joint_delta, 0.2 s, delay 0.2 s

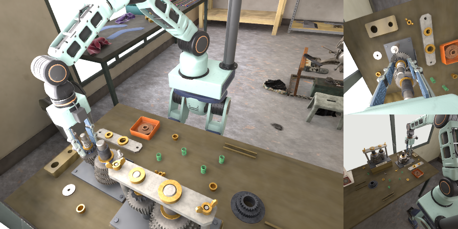R joints 22 42 15 77 -11 63 -96, 603 -129 138, 0 0 -100, -100 -1 0, 45. Torso joints 405. Base. Camera 855 392 649, -64 -42 -64, -50 87 -7

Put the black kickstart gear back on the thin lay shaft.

R500500500501500499500512 B500500500
